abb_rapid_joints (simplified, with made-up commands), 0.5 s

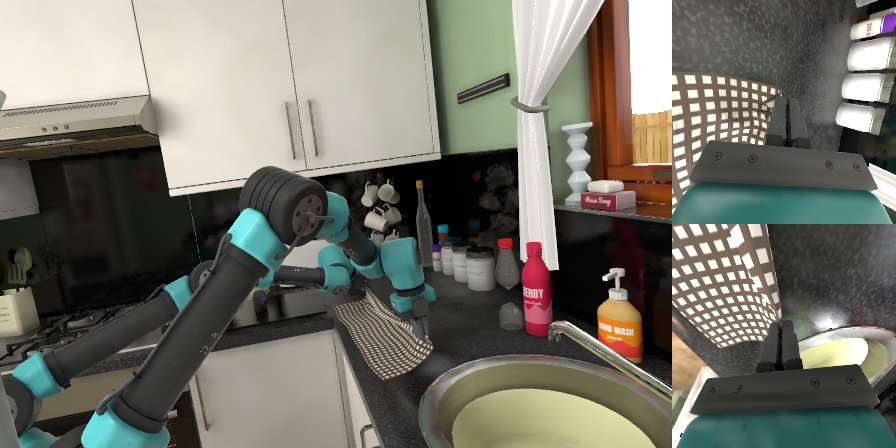R joints 3 35 92 -33 50 -32, 678 -387 70, 10 -10 -99, 75 -65 14, 3. L joints -21 76 41 -60 31 109, 961 -49 70, 77 -4 -64, 49 -60 63, 2. Camera -161 -808 488, 79 59 -14, 58 -80 -13
T_ROB_R: MoveAbsJ [3.3,34.7,92.2,-33.3,50.4,-32.3], v10, fine, tool0;
T_ROB_R: g_MoveTo 2.9;
T_ROB_L: MoveAbsJ [-20.9,75.6,41.4,-60.3,30.6,108.6], v10, fine, tool0;
T_ROB_L: g_MoveTo 2.3;

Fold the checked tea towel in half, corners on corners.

T_ROB_R: MoveAbsJ [2.7,34.0,97.6,-31.6,48.1,-32.5], v100, fine, tool0;
T_ROB_R: g_MoveTo 4.8;
T_ROB_L: MoveAbsJ [-21.7,75.0,41.5,-54.6,43.0,95.8], v80, fine, tool0;
T_ROB_L: g_MoveTo 0.0;
